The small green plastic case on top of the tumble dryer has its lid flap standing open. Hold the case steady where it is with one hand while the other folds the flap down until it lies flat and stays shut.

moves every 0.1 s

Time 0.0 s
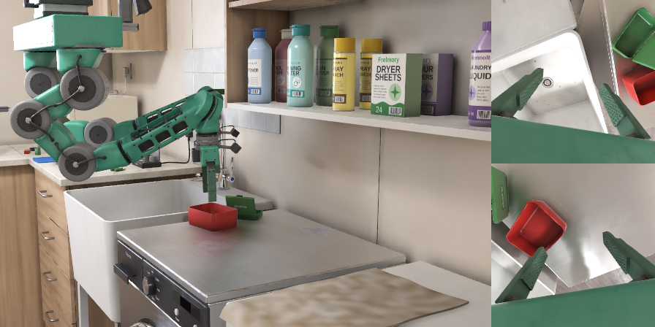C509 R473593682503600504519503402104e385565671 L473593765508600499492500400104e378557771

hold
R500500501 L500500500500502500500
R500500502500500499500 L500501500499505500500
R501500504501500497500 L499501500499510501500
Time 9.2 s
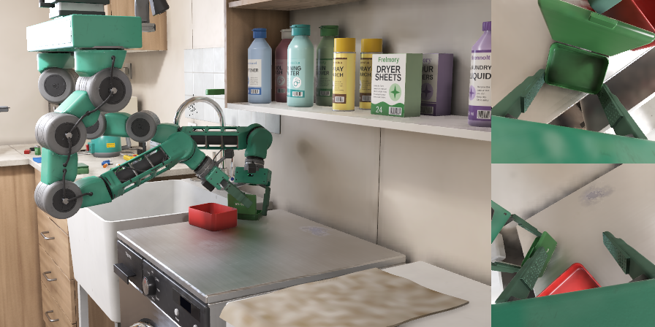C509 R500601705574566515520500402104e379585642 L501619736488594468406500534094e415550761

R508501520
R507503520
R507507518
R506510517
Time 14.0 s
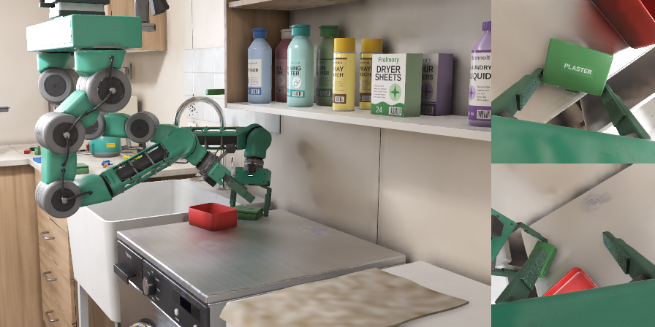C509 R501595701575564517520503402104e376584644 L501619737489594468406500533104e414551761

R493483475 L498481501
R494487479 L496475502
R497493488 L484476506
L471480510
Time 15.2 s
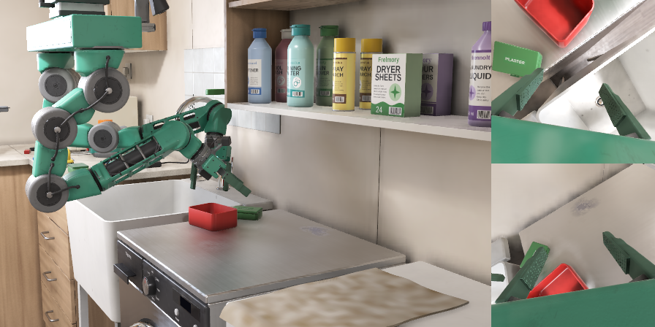C509 R498590693575564517520503402104e370581645 L469600744490594468406501533104e382559764

hold
hold
hold
hold
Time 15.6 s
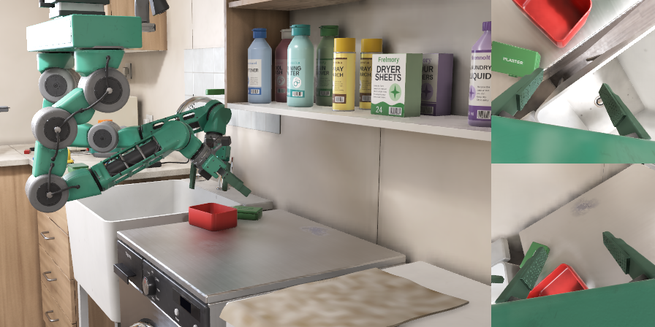C509 R498590693575564517520503402104e370581645 L468600744489594468406500533104e382559764

hold
hold
hold
hold
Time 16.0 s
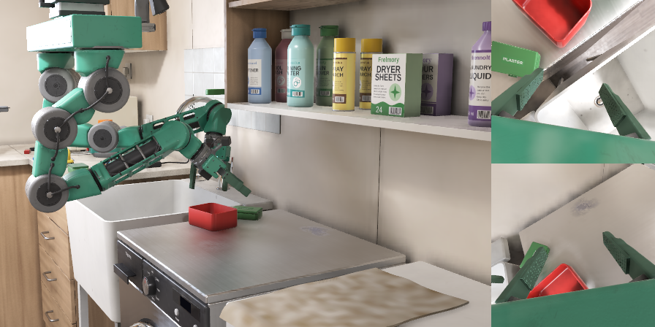C509 R498590693575564517520503402104e370581645 L468600744489594468406500533104e382559764

hold
hold
hold
hold
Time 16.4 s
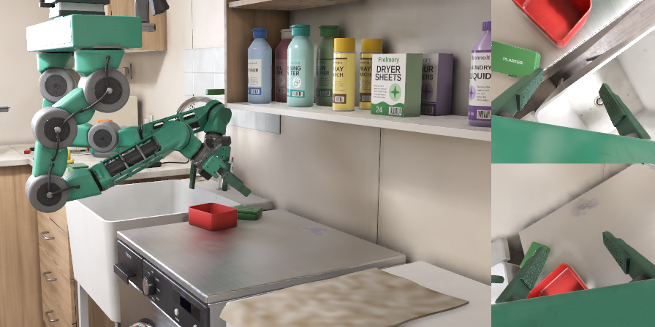C509 R498590693575564517520503402104e370581645 L468600744489594468406500533104e382559764

done
